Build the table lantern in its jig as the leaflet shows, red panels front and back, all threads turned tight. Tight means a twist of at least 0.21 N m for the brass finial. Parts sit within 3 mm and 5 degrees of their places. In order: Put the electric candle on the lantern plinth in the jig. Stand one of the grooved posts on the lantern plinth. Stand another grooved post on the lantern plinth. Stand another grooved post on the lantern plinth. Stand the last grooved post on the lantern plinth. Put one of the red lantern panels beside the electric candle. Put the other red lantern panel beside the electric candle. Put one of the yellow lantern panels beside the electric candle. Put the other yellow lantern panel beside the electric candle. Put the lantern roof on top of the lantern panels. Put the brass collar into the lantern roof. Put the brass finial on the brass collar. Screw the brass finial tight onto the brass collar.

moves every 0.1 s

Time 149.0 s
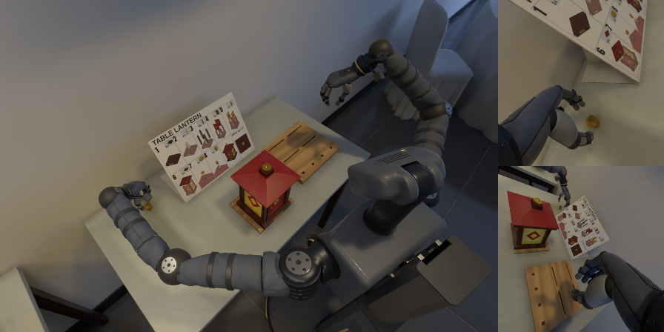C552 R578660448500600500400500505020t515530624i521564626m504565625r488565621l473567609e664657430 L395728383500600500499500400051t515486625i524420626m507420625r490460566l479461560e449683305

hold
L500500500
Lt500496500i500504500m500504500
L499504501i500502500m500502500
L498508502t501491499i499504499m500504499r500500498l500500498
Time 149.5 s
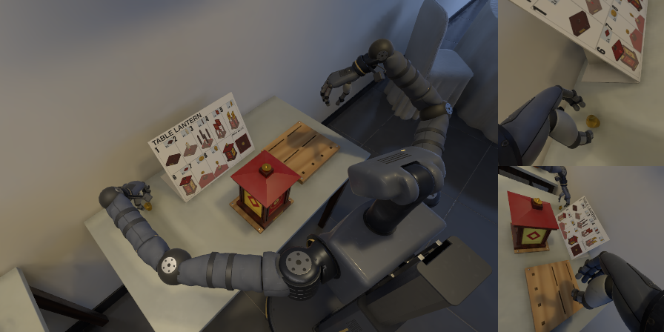C552 R578660448500600500400500505020t515530624i521564626m504565625r488565621l473567609e664657430 L395729383500600500499500400046t515484625i524423626m506422625r490460566l479461560e449684306

L498513502t500499500i500501500m500501500r499500500l500500499
L499517500t500495500i500504500m500504500r500500499
L499519499t500502500i500501500m500501500r500500501l500500501
L500517500t500497500i500503500m500503500
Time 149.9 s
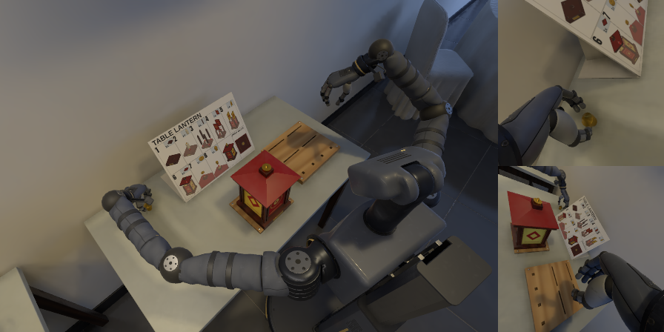C552 R578660448500600500400500505020t515530624i521564626m504565625r488565621l473567609e664657430 L395736384500600500499500400039t515479624i524426625m506425625r490460565l479461559e450687307

L500513500t500496500i500505500m500504500
L500508500t500496500
Lt500496500i500505500m500504500
Lt500496500i500505500m500504500
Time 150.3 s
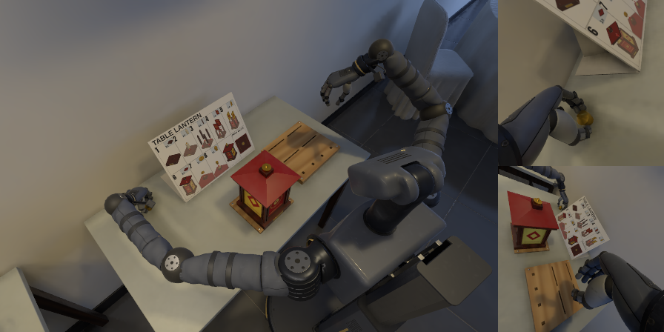C552 R578660448500600500400500505020t515530624i521564626m504565625r488565621l473567609e664657430 L395740384500600500499500400031t515476624i524430625m506429625r490460566l478461560e450688308

Li500505500m500504500
Lt500502500i500501500m500504500
L500500500m500504501
Lm500504501
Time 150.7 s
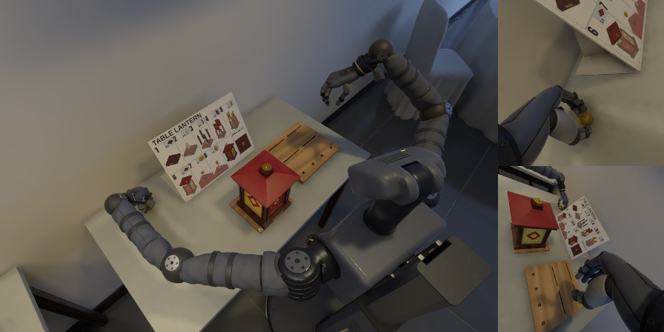C552 R578660448500600500400500505020t515530624i521564626m504565625r488565621l473567609e664657430 L395740384500600500499500400027t515476625i524433626m506435625r490460566l478461560e450688308

Lm500505500
Li500499500
Lt500494499i500503499m500502498
Lt500491498i500504499m500502498r500500497l501500498
